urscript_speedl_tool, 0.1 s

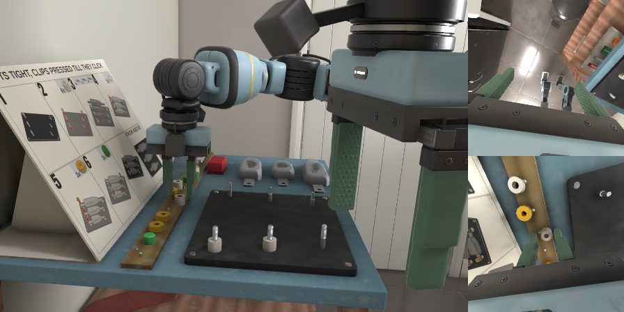R -95 267 748, 0 100 0, 100 0 -9, 30. L 106 121 277, 0 100 0, -16 0 99, 110. Base. Camera 303, 1 25 97, 100 -3 0

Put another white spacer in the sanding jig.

speedl(in_tool([-0.002, 0.004, 0.006, 0.00, 0.00, 0.00]), a=5) # right
rq_move(186) # right
speedl(in_tool([0.000, 0.000, 0.000, 0.00, 0.00, 0.00]), a=5) # left
rq_move(0) # left
set_base([0.000, 0.000, 0.00])
